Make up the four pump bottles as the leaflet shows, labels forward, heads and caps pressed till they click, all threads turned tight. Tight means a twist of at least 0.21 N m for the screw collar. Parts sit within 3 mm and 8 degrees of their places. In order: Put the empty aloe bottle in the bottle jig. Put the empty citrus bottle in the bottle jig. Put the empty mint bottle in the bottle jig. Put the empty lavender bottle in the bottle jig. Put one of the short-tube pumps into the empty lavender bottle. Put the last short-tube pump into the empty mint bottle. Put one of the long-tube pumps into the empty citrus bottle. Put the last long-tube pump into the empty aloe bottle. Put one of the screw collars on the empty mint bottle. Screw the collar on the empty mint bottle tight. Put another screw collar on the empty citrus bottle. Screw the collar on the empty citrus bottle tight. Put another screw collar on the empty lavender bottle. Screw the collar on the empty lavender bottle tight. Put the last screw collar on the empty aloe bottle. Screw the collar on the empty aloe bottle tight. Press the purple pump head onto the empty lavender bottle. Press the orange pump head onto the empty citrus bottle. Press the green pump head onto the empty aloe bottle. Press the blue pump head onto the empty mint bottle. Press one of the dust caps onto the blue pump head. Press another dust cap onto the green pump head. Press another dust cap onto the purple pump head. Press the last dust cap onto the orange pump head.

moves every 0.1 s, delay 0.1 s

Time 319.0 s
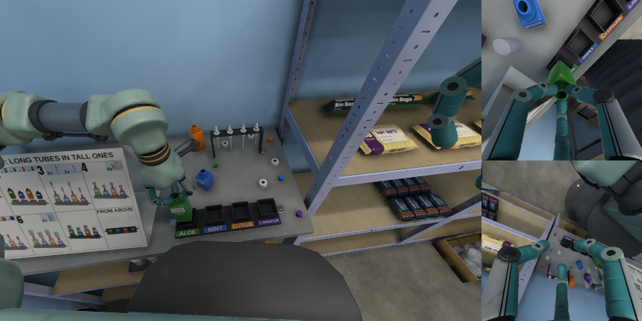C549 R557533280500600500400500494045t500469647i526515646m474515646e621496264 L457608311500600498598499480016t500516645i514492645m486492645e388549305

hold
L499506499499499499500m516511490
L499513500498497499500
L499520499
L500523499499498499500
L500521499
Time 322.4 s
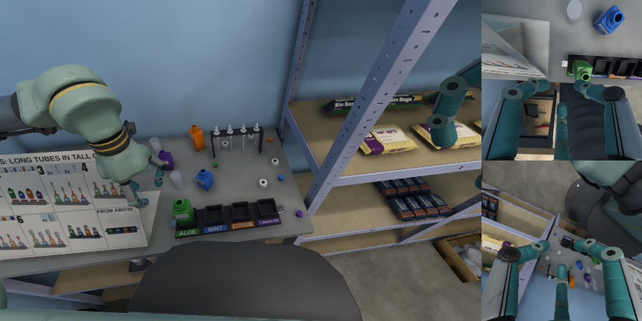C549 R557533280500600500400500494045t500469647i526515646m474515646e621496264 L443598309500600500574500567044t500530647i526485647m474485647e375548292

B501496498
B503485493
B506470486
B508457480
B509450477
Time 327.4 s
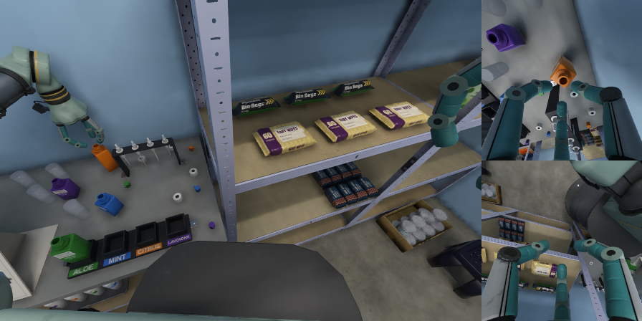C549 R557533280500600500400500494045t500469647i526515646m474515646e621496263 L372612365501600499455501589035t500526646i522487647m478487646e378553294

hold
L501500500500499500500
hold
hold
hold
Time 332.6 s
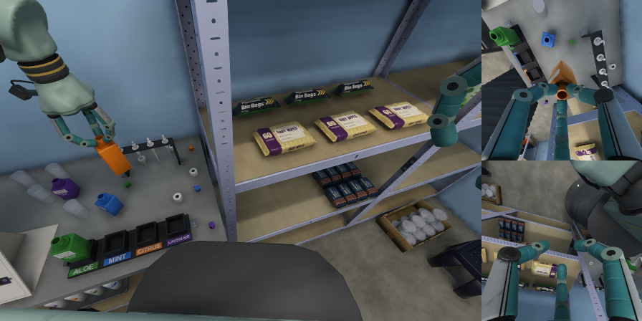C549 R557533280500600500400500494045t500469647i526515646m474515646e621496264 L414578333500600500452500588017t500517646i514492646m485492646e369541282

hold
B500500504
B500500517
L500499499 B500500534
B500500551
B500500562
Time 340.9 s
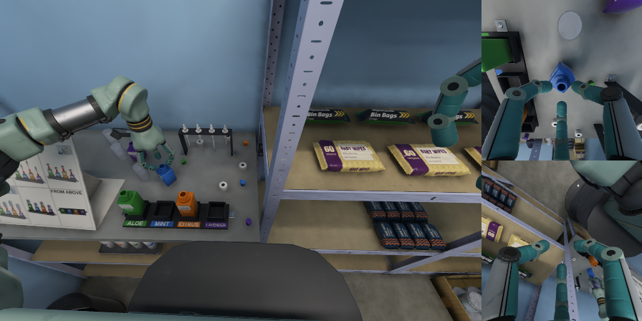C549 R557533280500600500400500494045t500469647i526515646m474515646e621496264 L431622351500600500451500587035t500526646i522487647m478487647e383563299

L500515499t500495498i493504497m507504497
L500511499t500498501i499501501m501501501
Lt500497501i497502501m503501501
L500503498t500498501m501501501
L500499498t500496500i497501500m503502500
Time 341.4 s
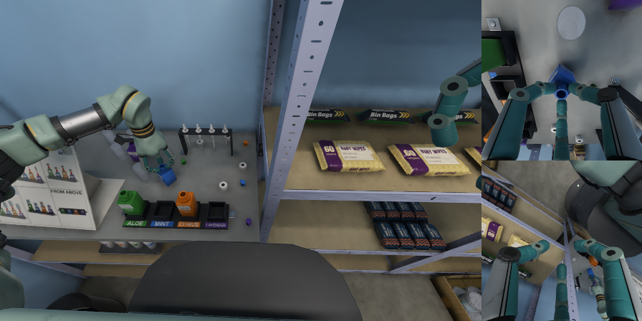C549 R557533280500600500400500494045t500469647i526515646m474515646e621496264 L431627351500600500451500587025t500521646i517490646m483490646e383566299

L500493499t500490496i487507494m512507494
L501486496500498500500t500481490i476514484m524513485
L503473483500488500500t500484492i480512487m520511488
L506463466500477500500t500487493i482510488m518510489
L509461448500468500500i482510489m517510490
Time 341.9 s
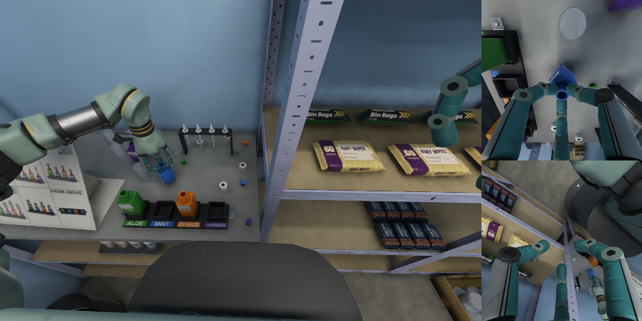C549 R557533280500600500400500494045t500469647i526515646m474515646e621496263 L431624350500600500448500586016t500516645i514493646m486492645e382564299

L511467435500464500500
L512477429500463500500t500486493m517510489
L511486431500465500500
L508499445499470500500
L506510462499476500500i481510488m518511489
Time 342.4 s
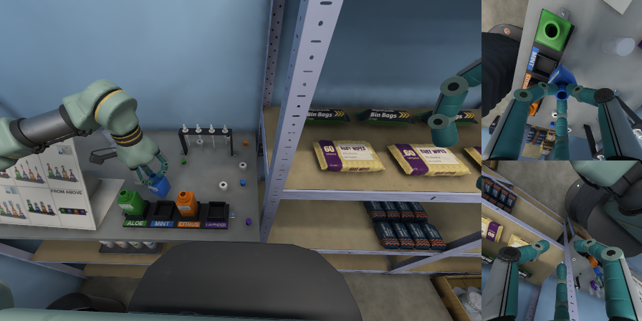C549 R557533280500600500400500494045t500469647i526515646m474515646e621496264 L436613328500600501416500555016t500517645i514493645m486492645e376563292

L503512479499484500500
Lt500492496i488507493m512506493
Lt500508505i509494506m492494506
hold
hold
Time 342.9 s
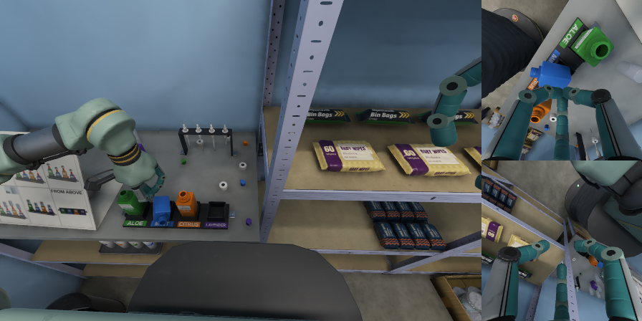C549 R557533280500600500400500494045t500469647i526515646m474515646e621496264 L437616318500600500407500536000t500510643i506498642m493497642e374566289

hold
hold
L500499496500511500500t500507500i507496500m493496500
L500499494500522500500t500515500i514492500m486492500
L499501492500534500500t500522500i520488500m480488500
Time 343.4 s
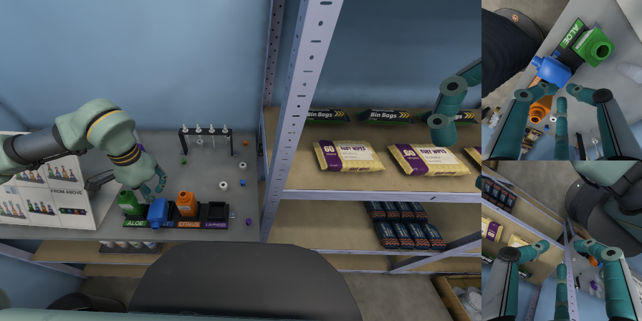C549 R557533280500600500400500494045t500469647i526515646m474515646e621496264 L437616318500600500407500537019t500518647i515492647m485492646e374566289

L499505492500542500500
L499508493500547500500t500510500
L500510495500549500500
L500510497500548500500
L501510498500545500500
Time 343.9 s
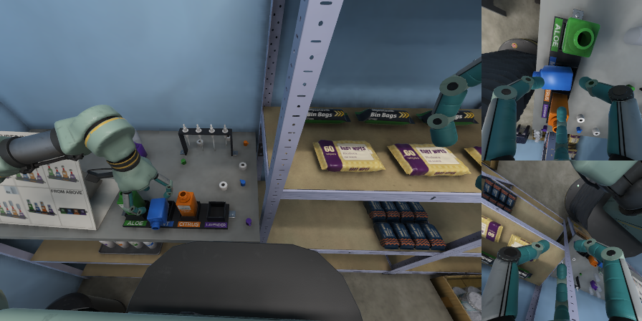C549 R557533280500600500400500494045t500469647i526515646m474515646e621496264 L437618316500600500439500579064t500540647i535480647m466480647e373564288

L500509499500539500500
L500507499500531500500
L500504499500520500500
hold
hold
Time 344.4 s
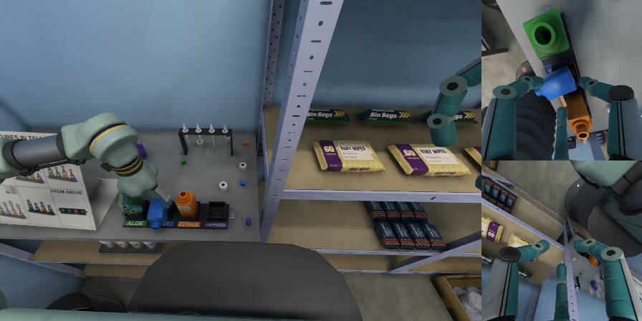C549 R557533280500600500400500494045t500469647i526515646m474515646e621496264 L437622315500600500484500599064t500540647i535480647m465480647e373563288

hold
hold
hold
L500504498
L500510498501500500500
L500518498
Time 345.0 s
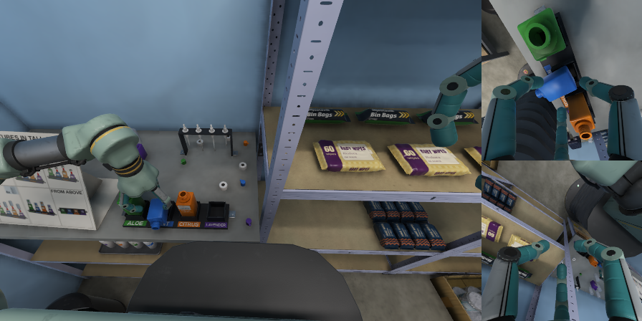C549 R557533280500600500400500494045t500469647i526515646m474515646e621496264 L437623315500600500488500599064t500540647i535480647m465480647e373564288

L500522498
L500523498
L500521499
L501516499
L501510499
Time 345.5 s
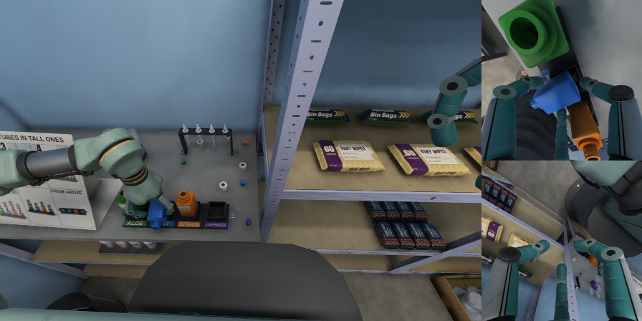C549 R557533280500600500400500494045t500469647i526515646m474515646e621496264 L437631315500600500488500599064t500540647i535480647m465480647e373568287

hold
hold
hold
Lt500495500i496502500m503502500
L500499499t500494500i496503500m504503500
Li495503500
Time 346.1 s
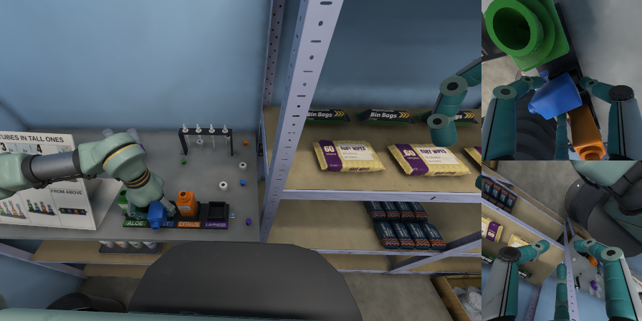C549 R557533280500600500400500494045t500469647i526515646m474515646e621496264 L437633315500600500488500599063t500539647i535480647m466480647e373569287

Lt500494500i495503500m504502500
Lt500494500i495503500m504502500
Lt500494500i495503500m504502500
Lt500499500i499500500m501501500
Lt500495498i493504498m506504498
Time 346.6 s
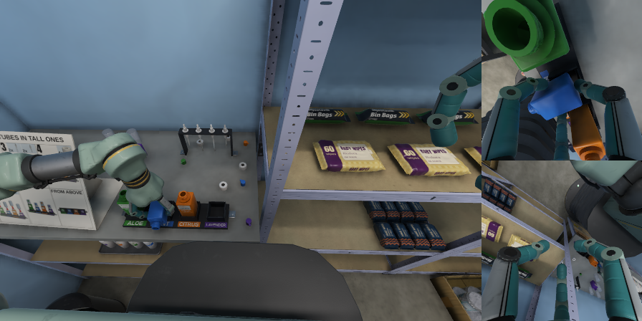C549 R557533280500600500400500494045t500469647i526515646m474515646e621496264 L437633315500600500488500599048t500530647i528484647m471483647e373569287

Lt500490496i487507495m513507495
Lt500486495i482510493m518510493
hold
Lt500492497m517507494
L500497499t500495498i482506493m518505494
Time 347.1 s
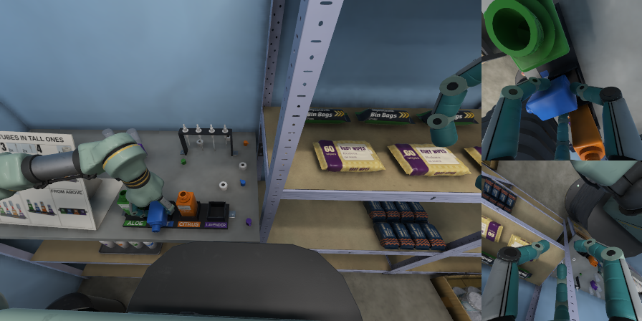C549 R557533280500600500400500494045t500469647i526515646m474515646e621496264 L437633315500600500488500599039t500523645i527488646m472487646e373569287

L500493499i481505493m518504494
L500488499i481504493
L500481499m519504494
L500475499m519503494
L500471499i481503493
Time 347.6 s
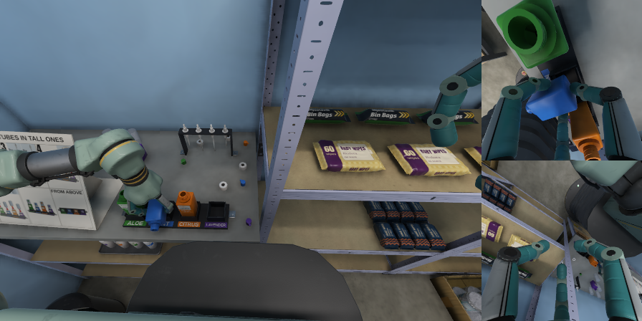C549 R557533280500600500400500494045t500469647i526515646m474515646e621496264 L437630315500600500488500599039t500523644i527487646m472487646e373568287

L500471499t500496499
L501477499t500497499m519503494
L501485499i481503493m519502494
hold
L500496499
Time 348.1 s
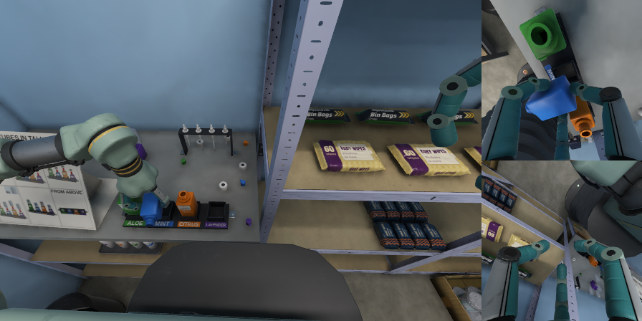C549 R557533280500600500400500494045t500469647i526515646m474515646e621496264 L437621315500600500488500599039t500522645i527486646m473486646e372563287

L500497499t500498499i480502493
hold
hold
Lt500499500m519502494
L500496499500498500500
L500480499500488500500
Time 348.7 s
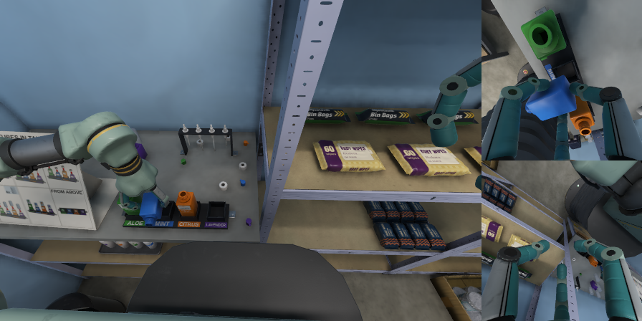C549 R557533280500600500400500494045t500469647i526515646m474515646e621496264 L437621315500600500488500599040t500522644i527486646m473486646e372563288

L501464504500475499500i480502493m520502493
L507460523500461498500t500500499
L513468546499451497500m520501493
L519488565498445496500
L523506574498442496500t500494498i484508494m515508494
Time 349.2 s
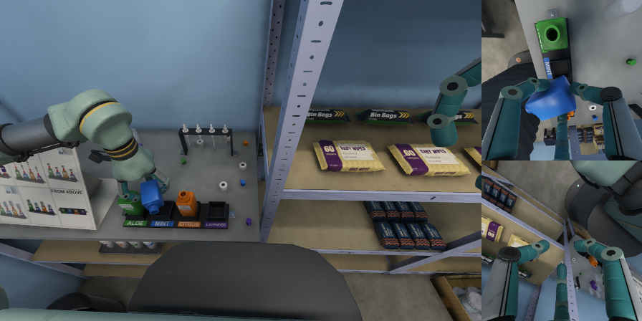C549 R557533280500600501400500494045t500469647i526515646m474515646e621496264 L438611321502600501455500590040t500523644i527486646m473485646e375560291

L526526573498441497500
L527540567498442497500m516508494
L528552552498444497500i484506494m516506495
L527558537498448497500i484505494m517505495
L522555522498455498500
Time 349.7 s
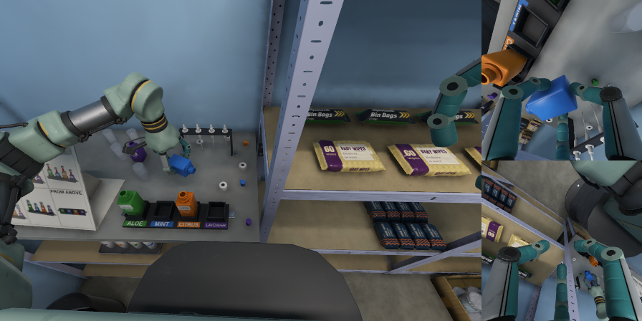C549 R557533280500600500400500494045t500469647i526515646m474515646e621496263 L447619348506600500406506533039t500523644i527488646m472487646e389570304

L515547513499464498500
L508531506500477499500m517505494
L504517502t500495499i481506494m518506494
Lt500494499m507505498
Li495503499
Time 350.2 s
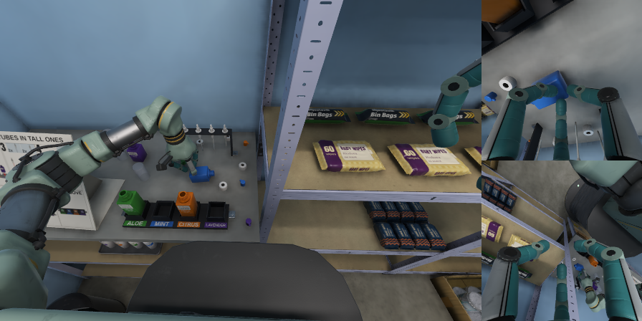C549 R557533280500600500400500494045t500469647i526515646m474515646e621496263 L453636354508600501401508488014t500517642i512492641m488492641e397583306

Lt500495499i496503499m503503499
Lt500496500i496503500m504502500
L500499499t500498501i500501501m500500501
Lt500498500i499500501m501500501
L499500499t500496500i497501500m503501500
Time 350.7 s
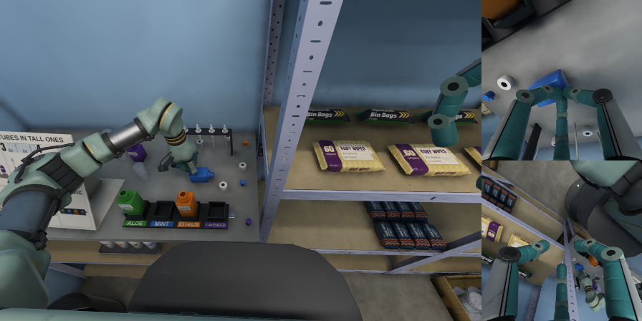C549 R557533280500600500400500494045t500469647i526515646m474515646e621496264 L454636355508600501401509487001t500510642i506496640m492496640e397584306

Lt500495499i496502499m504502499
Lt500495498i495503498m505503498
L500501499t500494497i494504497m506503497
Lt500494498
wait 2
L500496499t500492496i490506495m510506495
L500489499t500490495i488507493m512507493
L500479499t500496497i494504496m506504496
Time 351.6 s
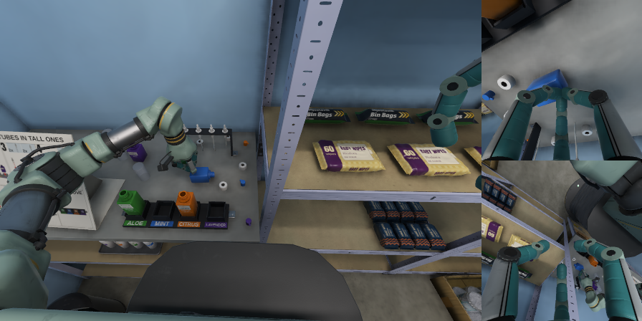C549 R557533280500600500400500494045t500469647i526515646m474515646e621496264 L453636355508600502401509487000t500507643i506496641m493496641e397583306

L500470499500500502500t500505501i503498502m497498502
L504467498499501511500t500519503i517490504m483490504
L508469498498502522500t500525504i525485505m476485505e529451531
L517477498498503531500t500526502i525486503m476486503e551441541
L524486498498503536500e568439542
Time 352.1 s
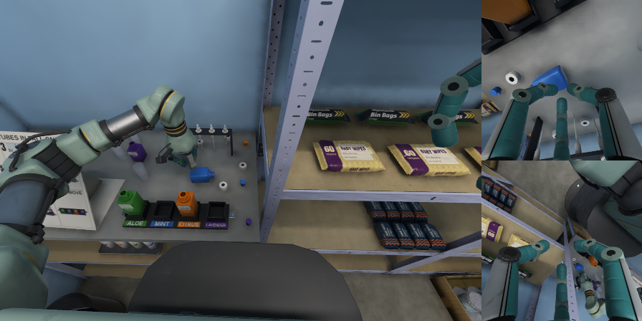C549 R557533280500600500400500494045t500469647i526515646m474515646e621496264 L454627354500600500401500488028t500523646i518489645m481489645e400575310

L528497498498503539500e584446538
L528505498498502539500e596457531
L523512498498502538500e601470522
L517516499498502535500e596486512
L510516499498502529500
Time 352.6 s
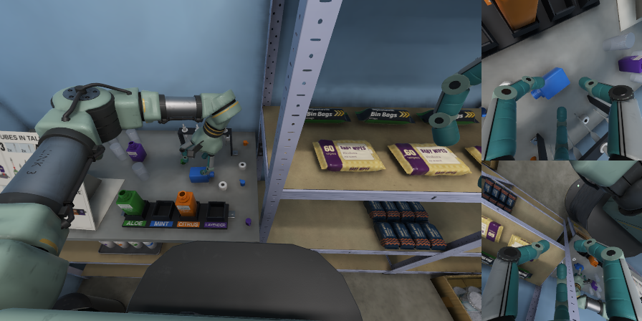C549 R557533280500600500400500494045t500469647i526515646m474515646e620496263 L463625354453588496412453493062t500539646i534481646m466481646e430555325

L505515499499502523500
L502509499
L500505499500501508500
hold
hold
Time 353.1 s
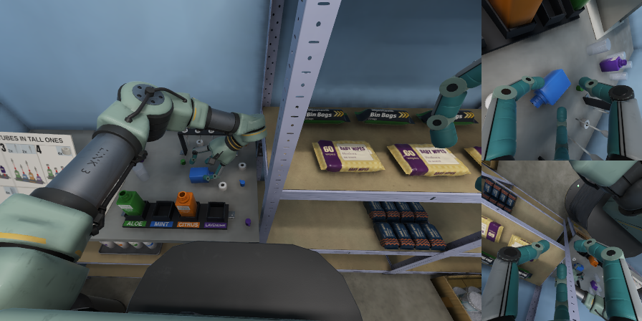C549 R556533280500600500400500494045t500469647i526515646m474515646e620496263 L465631354429570496430429496062t500539646i534481646m466480646e452556326

L499499499500500500500
hold
hold
L499505498
L499511498
L499518498
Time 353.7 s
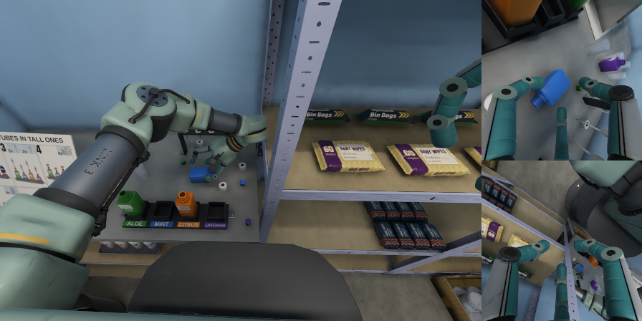C549 R557533280500600500400500494045t500469647i526515646m474515646e620496263 L465631354428570496431428496062t500539646i534481646m466480646e453556326

L499522499
L499523499
L499521499
L499515498
L499510498
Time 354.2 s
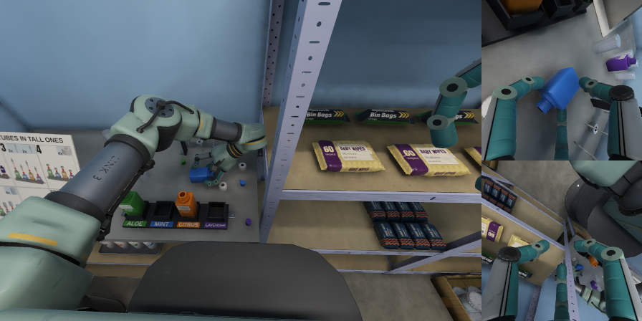C549 R557533280500600500400500494045t500469647i526515646m474515646e620496263 L465639354428570495431428496062t500539646i534481646m466480646e454563326

hold
hold
hold
L499499499t500496500i497502500m503502500
Lt500488500i490506500m510506500
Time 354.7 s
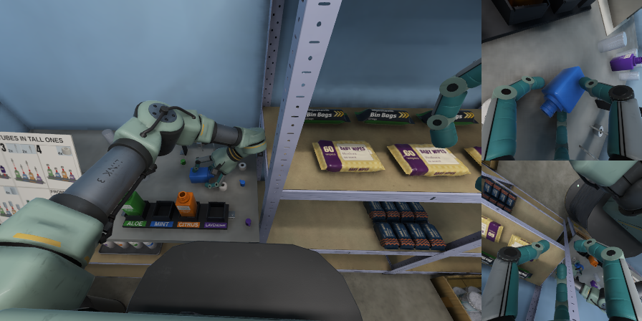C549 R557533280500600500400500494045t500469647i526515646m474515646e620496263 L465642354428570496431428496062t500539646i534481646m466480646e455565325

Lt500497499i496502499m504502499
Lt500496498i494503498m506503498
Lt500497498
L499499499t500492499i492504499m508505499
L499497499t500491499i492504498m508505498
L499494499t500491499i491505498m509505498
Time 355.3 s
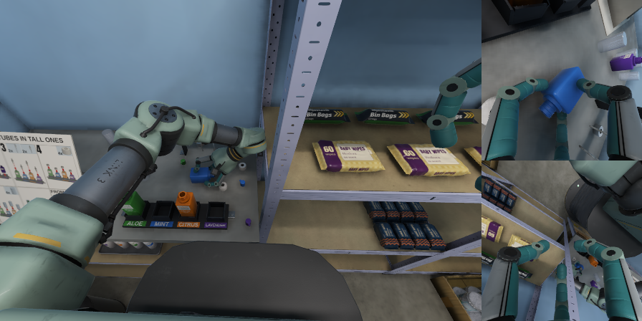C549 R557533280500600500400500494045t500469647i526515646m474515646e620496264 L465642354428569496431428496050t500535646i528484646m471484646e455565325

L499489499t500490498i490506497m510506497
L499481499i488507496m512506496
L499475499t500492498i487506496m514506496
L499473499t500494498i485506495m515505495
L499475499i483505494m517505494
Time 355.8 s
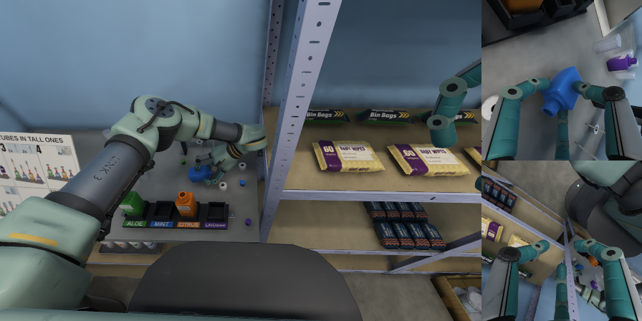C549 R557533280500600500400500494045t500469647i526515646m474515646e620496263 L465638354428570496431428496042t500527645i527487646m472487646e454562326

L499481499t500495498i482505494m518505494
L498488499i482505493
L498493499i481504493m519504493
hold
hold
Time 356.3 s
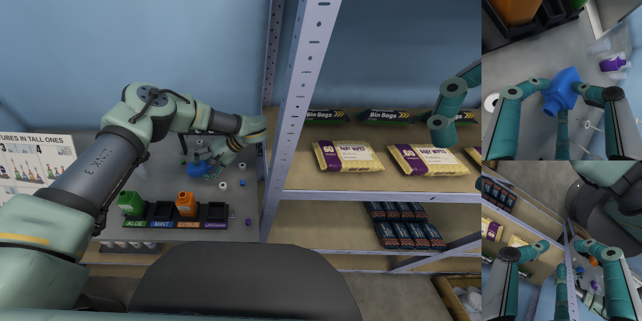C549 R557533280500600500400500494045t500469647i526515646m474515646e620496264 L465631354428570496430428496042t500526645i527487646m473487646e453556326

Li482503494m519503494
hold
Lt500496499i482502494
L499497498499501499500t500497499
L496488495492506495500m519503493
L491478491483511490500i481503493
L482470482473518484500t500498499
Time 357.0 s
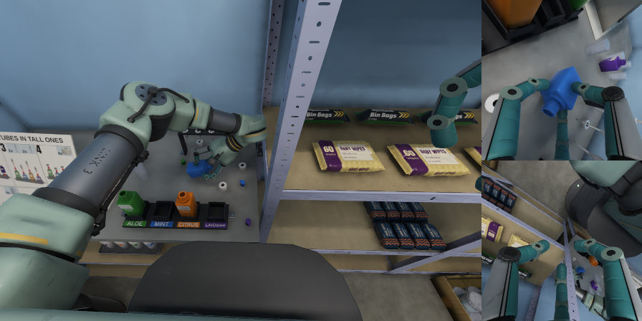C549 R557533280500600500400500494045t500469647i526515646m474515646e620496263 L465630353429570495430429499042t500525645i527486646m473486646e452555326

L474466474467523479500i481502493m519503493
L469466467465527476500t500499500
L466467463465530474500
L465469461466531472500m520502493
L464472460468532470500t500499500
